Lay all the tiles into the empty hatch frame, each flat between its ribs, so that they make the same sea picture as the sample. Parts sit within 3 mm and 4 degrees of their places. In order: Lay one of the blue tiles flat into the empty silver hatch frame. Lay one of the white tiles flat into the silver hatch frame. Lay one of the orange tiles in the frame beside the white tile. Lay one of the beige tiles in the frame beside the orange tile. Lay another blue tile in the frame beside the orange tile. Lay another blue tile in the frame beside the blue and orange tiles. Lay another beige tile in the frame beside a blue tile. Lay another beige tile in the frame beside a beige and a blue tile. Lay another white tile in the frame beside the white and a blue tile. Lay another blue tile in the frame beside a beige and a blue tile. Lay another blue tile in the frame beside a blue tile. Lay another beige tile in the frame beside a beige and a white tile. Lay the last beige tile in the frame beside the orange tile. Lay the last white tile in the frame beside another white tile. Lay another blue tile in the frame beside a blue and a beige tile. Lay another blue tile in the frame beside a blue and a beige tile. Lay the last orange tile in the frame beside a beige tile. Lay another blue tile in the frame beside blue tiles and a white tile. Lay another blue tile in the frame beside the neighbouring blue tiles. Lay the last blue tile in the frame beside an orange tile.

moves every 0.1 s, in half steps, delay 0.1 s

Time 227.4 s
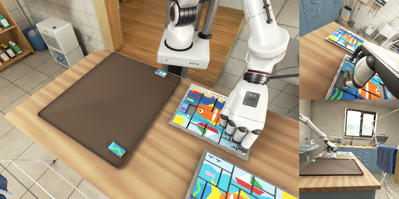C552 R579626307515598490449499414029t523532657i523602658m509562600r486557590l469556581e556513430

R437482496i501495500
R411484493500502500500t500502500i500497500
R393488492
R384492492500502500500
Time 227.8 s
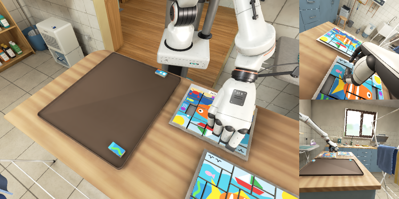C552 R566623305515598490448499414013t525542654i525592657m509561605r486557594l470556585e552511432

R377494491500504500500t500499499i500498499m500500499
R377496491t500502498i501495498m500500497r500501497l500500497
R379498492498504501500t500499500i500499500m500501500r499500500l501500500
R377496491t500500501i500501501r500500501
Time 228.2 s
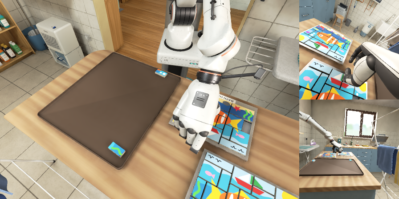C552 R540622303515598491447500415011t524543653i525589656m509561604r486557593l470556584e545511432

R378498490r500500502
R380498489499504503500
R378498490
R377498491499504503500
